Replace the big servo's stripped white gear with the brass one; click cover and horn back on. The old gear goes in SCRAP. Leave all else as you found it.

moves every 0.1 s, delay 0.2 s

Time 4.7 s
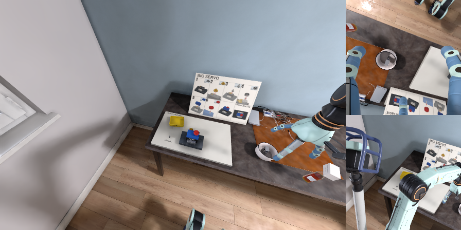C547 R615607305500600499410501545142t500418647i571541647m429541647e566517239

hold
B500502500
B501508500
B502516500
B502523500
B502528500
B503531499
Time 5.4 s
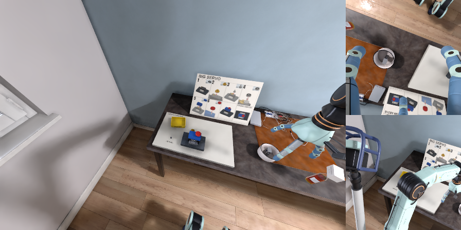C547 R615607305500600499410501545142t500418647i571541647m429541647e566517239

B503532499
B503530500
B503526500
B502519500
B501512500
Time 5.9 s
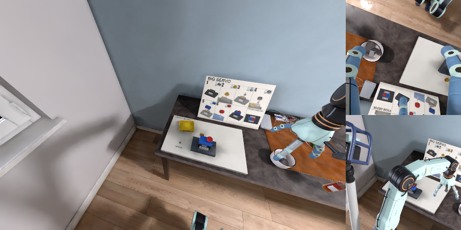C547 R615607305501600499411501545142t500418647i571541647m429541647e567516239

hold
hold
hold
hold
hold
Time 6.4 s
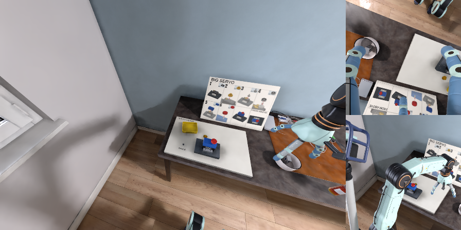C547 R615607305500600499411501545142t500418647i571541647m429541647e566517239

hold
hold
R489502504500503500500t500507500i494497500m506497500
R478505508500506500500t500512500i490494500m510494500
R471506510500509500500t500511500i490494500m510494500
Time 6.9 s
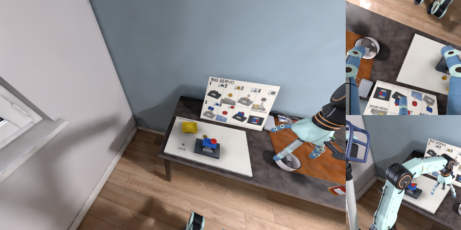C547 R613607306500600499411501546142t500420647i569540647m431540647e566516239

R469506510500510500500t500509499i491495499m509495499
R470506511500511500500t500506500i491495500m509495500
R469507511500513501500t500505500i490495500m510495500
R469507511500514501500t500505500i490494500m510494500
R469506511500513501500t500507500i490494500m510494500
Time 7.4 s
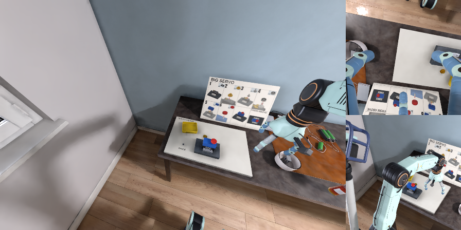C547 R597611312501600499422501563109t500435647i553531647m447531647e562516239

R469506510500514501500t500508500i490494500m510494500
R469507511501515500500t500508500i490494500m510494500
R469507511501514500500t500508500i490494500m510494500
R469506511500514501500t500508500i490494500m510494500
R470506511500514501500t500509500i489494500m511494500
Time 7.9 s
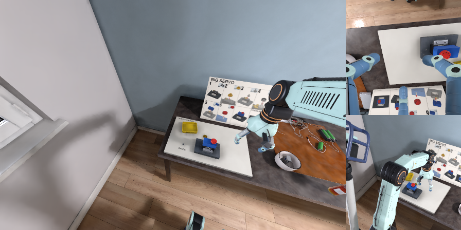C547 R580614318501600500442501581078t500446647i538522647m462522647e559516241

R469506511500513501500t500511500i489494500m511494500
R469507510500513501500t500512500i495497500m505497500
R469508511500513500500t500512500i496498500m504498500
R471510511501511500500t500512500
R474514509501509501500t500502499i494496498m506496498
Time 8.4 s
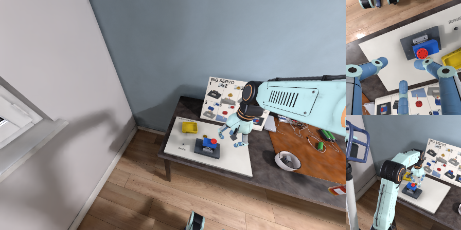C547 R563618324501600499464501593049t500463647i527515647m473515647e555518246

R482520506500507501500t500504500i499499500m501499500
R490521504500505500500t500503499i497498499m503498499
R496514501500503500500t500508498i494497498m506497498
R499505500t500502500i502501500m498501500
Ri503502501m497502501
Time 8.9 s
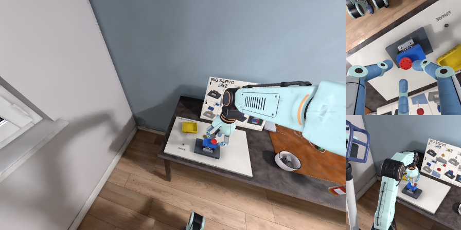C547 R555627327501600500476501597036t500472646i522512646m478512646e554521252

hold
R500501500
R499508503500500498500
R498516505499500496500
R499518504499500495500
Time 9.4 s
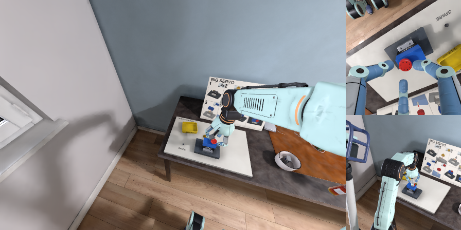C547 R555628327502600500476501597040t500472646i524514647m476514647e553521253

R499515502499500496500
R500510500
R500507500
R500504500
hold
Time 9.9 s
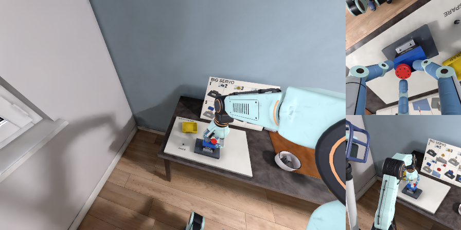C547 R555635328507600498476504597040t500472646i524514646m476514647e552524257

hold
Rt500504500i497498501m504497500
hold
Rt500505500m504497500
Rt500504500i496498500m504498500
Rt500504500i496498500m504498500
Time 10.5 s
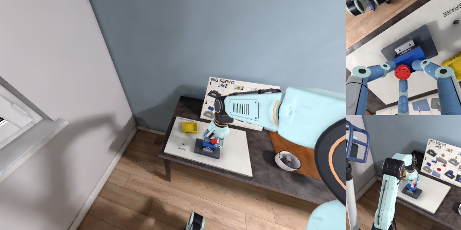C547 R554635329506600498476503597033t500476646i523513647m479512647e553524257

Rt500505500m505498500
Rt500499500i496498500m500500499
Ri496498500m499500499
Ri496498500
Rt500502500i499500500m501499500
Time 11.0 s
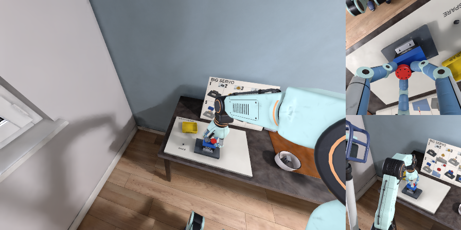C547 R554635329506600498476503597029t500477647i519511646m481512647e552524258

Rt500514494i485491492m516490492
Rt500525487i472484481m530483481
Rt500531481i465479471m537479470
Ri467480473
Rm534478471
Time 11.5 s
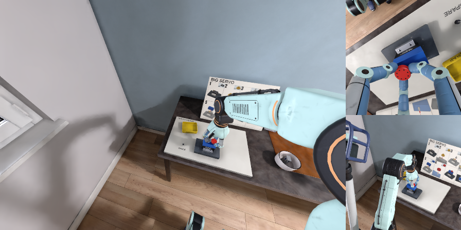C547 R555636328507600498476504597023t500480646i516510645m484511645e552524258

Rm533477472
hold
hold
R499500500498500495500
R498500500497500489500
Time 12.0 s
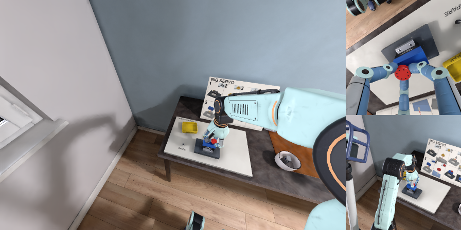C547 R555636328507600498476504597022t500480646i516510645m484511645e552524258

R497500501496500486500
R497500501496500486500i468480475
R498500500496500487500
R498500500497500489500i469481476
R498501500497500491500
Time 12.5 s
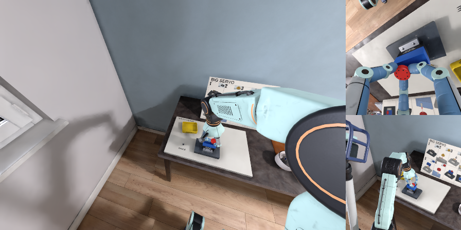C547 R554635329529595492478515596022t500480646i515510644m484510645e547527262

R499501500498500492500i470480477m534478471
R499501500
R500501500499500498500
hold
hold
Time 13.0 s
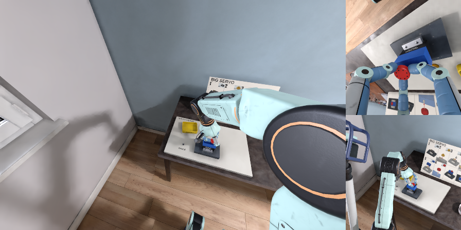C547 R554635329539592489480520596022t500479646i515510643m483510646e544529265

R501500499501500504500t500529483i473481481m532479474
R502499499503500509500t500525487i479484487m527482480
R503497499503500510500t500521489i483486490m524484484
R503495499503500510500t500519491i484487491m521485486
R503494499503500511500t500517492i485488492m518485488
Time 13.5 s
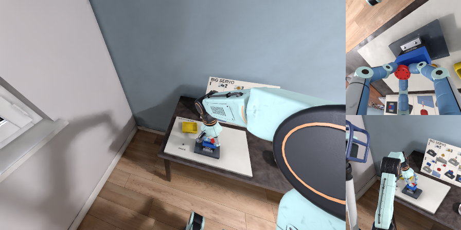C547 R554635329529595492478515596023t500479646i516510645m484510646e547527262

R502493500503500512500t500516492i485489492m516485489
R502492500503500511500t500516493i486490493m515486490
R503492500503500510500t500515493i486490492m514488491
R502495499502500507500
Rt500514494i487491493m514489492
